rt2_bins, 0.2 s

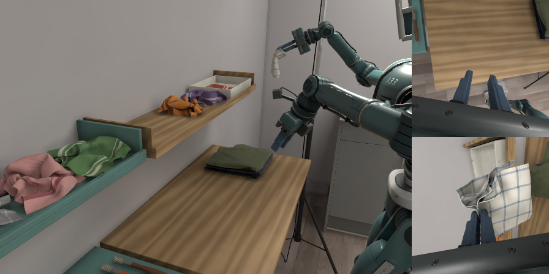R 558 -378 1362, 88 16 -45, -44 -7 -89, 4. L 397 289 1152, 45 -16 -88, -34 -94 0, 28. Base. Camera 212 1236 1509, 38 -86 -33, -91 -41 1

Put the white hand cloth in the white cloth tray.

0 128 128 128 128 128 128 255 128 128 128 128 128 128 190 165 123 129
